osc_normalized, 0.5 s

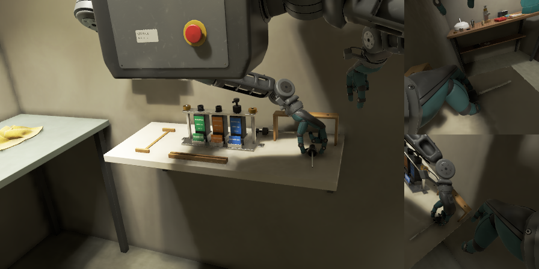R 375 -339 202, -1 0 -100, 93 36 -1, 37, tips 15 11 124, 15 83 125, 7 44 74, -10 40 65. L 397 -219 21, -34 -5 -94, -12 99 -1, 26, tips 15 -19 124, 15 -75 125, 6 -43 74, -10 -40 66. Base. Camera -698 -346 545, 83 40 -38, 39 -91 -10

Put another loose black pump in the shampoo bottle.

[0.000, 0.000, 0.000, 0.000, 0.000, 0.000, 0.22, 0.000, 0.000, 0.000, 0.000, 0.000, 0.000, 0.000, 0.000, 0.000, 0.000, 0.000, 0.000, 0.003, 0.000, -0.007, 0.000, 0.000, 0.000, 0.64, 0.003, -0.040, -0.001, 0.001, 0.032, 0.000, 0.000, 0.000, 0.000, 0.000, 0.000, 0.000, 0.000, 0.000, 0.000]
